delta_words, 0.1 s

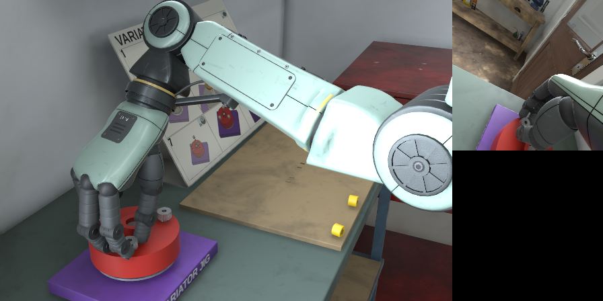R -122 386 555, 0 100 0, -62 0 -78, 14, tips 21 40 149, 31 73 150, 8 72 150, -14 49 71. Camera 1278, 0 43 90, 100 0 0

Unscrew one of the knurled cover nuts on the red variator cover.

R right 1 near 1 cw 20 open 2t500498500i500502500m500503500r500500500
